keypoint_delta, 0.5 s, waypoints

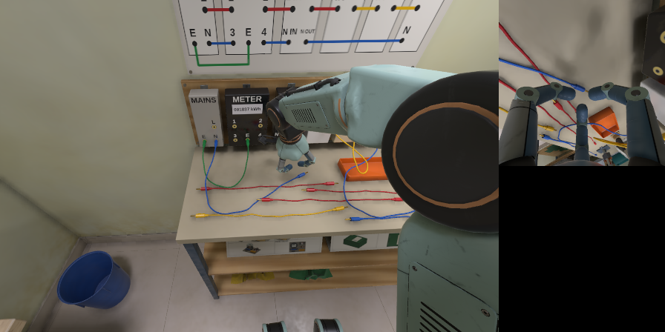R 150 473 471, 25 94 23, 75 -34 57, 22, tips 0 -19 133, 17 10 133, -16 10 133. Base. Camera 535, 0 72 70, 100 0 0

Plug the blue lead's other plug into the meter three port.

R528504500509500492507503480t500500500i500500500m500500500 B500500500
